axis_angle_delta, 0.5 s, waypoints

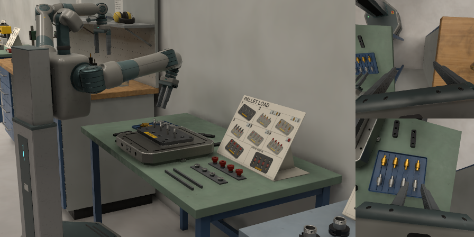R 643 15 116, -38 2 -93, 7 100 0, 42. L 540 469 393, 0 0 -100, 0 100 0, 128. Base. Camera -980 -2135 703, 61 75 -24, 78 -63 0

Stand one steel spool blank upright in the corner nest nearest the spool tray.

right position: -0.5 0.4 -5.5; rotation: 0.14 0.98 -0.14 3.8
left position: 0.0 0.0 0.0
base: 0.0 0.0 0.0
